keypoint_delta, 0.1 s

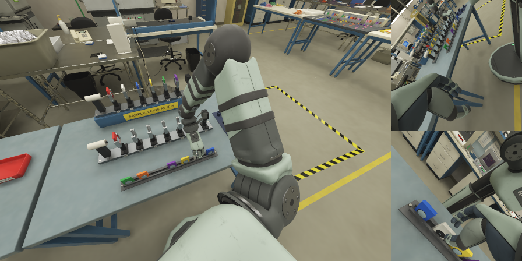R 11 532 311, 0 100 -1, 35 -1 -94, 24, tips 12 21 105, 19 58 106, 5 58 106, -8 34 56. L -458 444 -283, -2 99 -12, -20 -12 -97, 30, tips 13 -18 104, 17 -60 105, 3 -60 105, -11 -61 103. Base. Head -41 50. Camera 602, 0 77 64, 100 0 0

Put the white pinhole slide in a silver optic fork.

R500514501503500491496500508t500505500i500496500m500495500r500500500 L500500500500501505499500496t499500500i500500500m500500500r500500500 B500500500
